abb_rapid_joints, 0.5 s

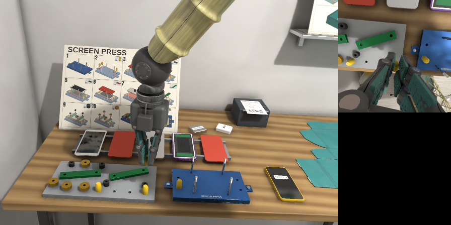R joints 139 -1 22 107 -23 -37 78, 694 -20 112, -1 1 -100, -67 -75 0, 10. Torso joints 644. Base. Camera 172 249 533, 76 -47 -46, -49 -87 7
MoveAbsJ [138.7,-1.0,22.4,106.6,-22.9,-36.6,78.4], vmax, fine, tool0;
g_MoveTo 10.0;
Set_torso [643.7];
Set_base [0.0,0.0,0.0];

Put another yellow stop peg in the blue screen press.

MoveAbsJ [136.9,6.2,18.3,111.4,-31.9,-32.7,66.9], vmax, fine, tool0;
g_MoveTo 7.0;
Set_base [-0.1,0.0,0.0];
